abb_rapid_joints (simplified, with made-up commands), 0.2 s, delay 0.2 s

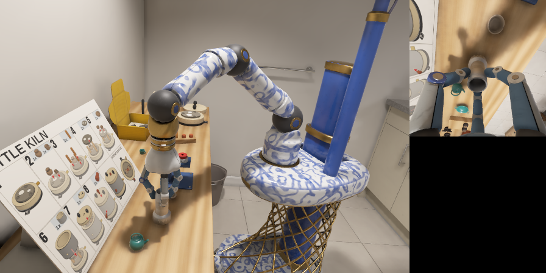R joints 3 46 39 73 -28 70 -105, 588 182 925, 0 1 -100, -78 62 0, 29, tips 0 -23 145, 19 11 145, -19 11 145. Torso joints 485. Base. Camera 743 761 1368, -38 -83 -40, -92 38 8
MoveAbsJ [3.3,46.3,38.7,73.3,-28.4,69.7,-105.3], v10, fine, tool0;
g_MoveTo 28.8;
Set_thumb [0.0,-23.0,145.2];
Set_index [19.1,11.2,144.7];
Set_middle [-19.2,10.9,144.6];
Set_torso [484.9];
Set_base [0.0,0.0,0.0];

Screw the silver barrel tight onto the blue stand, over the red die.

MoveAbsJ [4.6,43.2,40.4,73.4,-27.6,71.0,-108.0], v100, fine, tool0;
g_MoveTo 14.0;
Set_thumb [0.0,-14.1,141.8];
Set_index [7.8,5.0,138.9];
Set_middle [-7.7,4.9,139.0];
